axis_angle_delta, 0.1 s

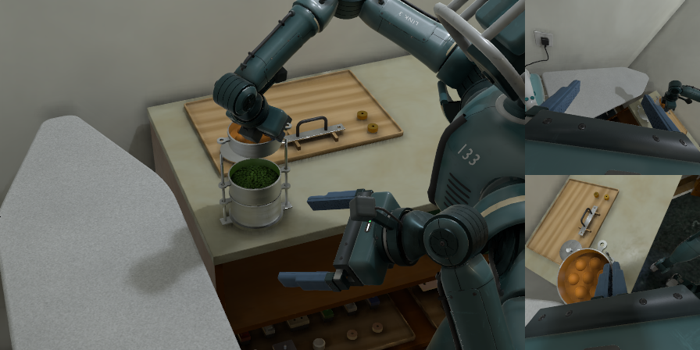R 439 -257 223, -31 -55 -78, -87 50 -1, 4. L 363 312 450, 84 -36 -40, -27 -92 28, 110. Base. Camera 333 1161 1199, 8 -79 -60, -100 -8 -2

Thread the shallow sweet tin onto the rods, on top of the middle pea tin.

right position: 0.2 -0.1 -0.6; rotation: -0.36 -0.80 0.48 0.5; gripper: 0.0
left position: 0.0 0.0 0.0
base: 0.0 0.0 0.0
